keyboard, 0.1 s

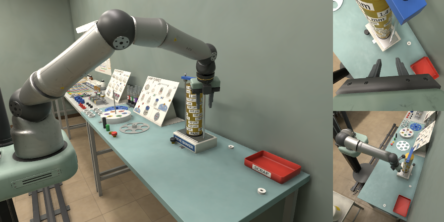R 151 253 898, 3 95 30, 100 -5 6, 41. Base. Camera 500, -1 29 96, 100 3 0

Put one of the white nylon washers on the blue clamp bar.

> d16 f17 w2 i1 e3
